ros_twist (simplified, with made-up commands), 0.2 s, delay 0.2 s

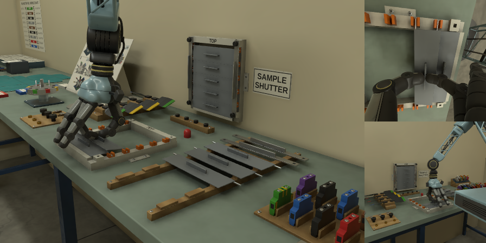R 468 172 886, -14 -2 -99, -97 -18 14, 1, tips 0 -14 158, 30 111 168, 0 11 161, -30 102 173. Camera 214 -790 1225, 46 84 -29, 88 -48 0

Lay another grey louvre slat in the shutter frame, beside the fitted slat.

twist: {linear: {x: 0.000, y: 0.000, z: 0.000}, angular: {x: 0.00, y: 0.00, z: 0.00}}
gripper: {position: 0.008}
thumb: {thumb_x: 0.000, thumb_y: -0.020, thumb_z: 0.001}
index: {index_x: 0.000, index_y: 0.000, index_z: 0.000}
middle: {middle_x: 0.000, middle_y: 0.017, middle_z: 0.002}
ring: {ring_x: 0.000, ring_y: 0.000, ring_z: 0.000}
